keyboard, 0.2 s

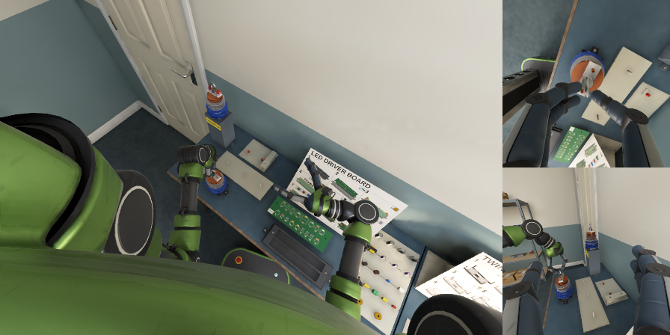R 140 627 297, -62 0 78, 78 0 62, 126, tips 0 -75 146, 12 74 147, -12 74 147. L -174 823 417, 0 100 -1, 31 1 95, 14, tips 0 16 145, 12 -15 146, -12 -15 146. Camera 1025, 0 89 46, 100 0 0

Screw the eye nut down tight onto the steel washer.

L> f6 w1 e6
